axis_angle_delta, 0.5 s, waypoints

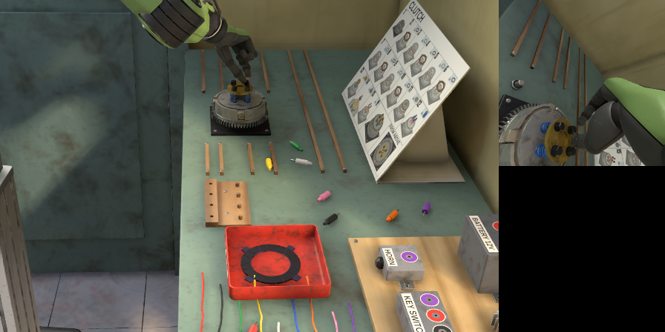R 381 -531 118, -12 -44 -89, 94 -33 4, 6, tips 15 32 124, 16 62 125, 6 44 73, -10 40 65. Base. Camera -1148 -604 814, 85 3 -53, 5 -100 3

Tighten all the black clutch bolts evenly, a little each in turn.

position: 0.2 -0.2 -1.1; rotation: -0.23 0.06 0.97 16.0; gripper: 0.6; thumb: 0.0 0.0 0.0; index: -0.1 0.0 0.0; middle: 0.0 0.0 0.1; ring: 0.0 0.0 0.0
base: 0.0 0.0 0.0
